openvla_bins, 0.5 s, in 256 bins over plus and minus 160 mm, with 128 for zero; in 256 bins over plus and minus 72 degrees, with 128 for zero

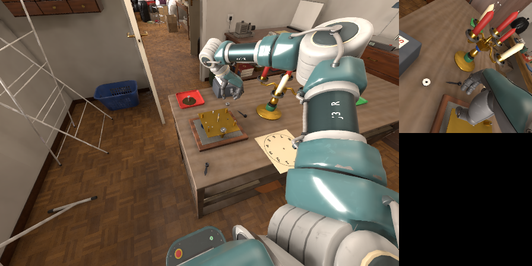R 145 -175 638, 0 65 76, 99 -9 8, 35, tips 15 22 125, 24 72 125, 6 72 125, -10 40 66, -21 39 59. Base. Head -20 50. Camera 1356, 0 -64 -77

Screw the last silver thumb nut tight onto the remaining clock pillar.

137 112 163 129 89 82 94 128 128 128 128 128 128 128 128 128 128 128 128 128 128 128 128 128 128 128 128
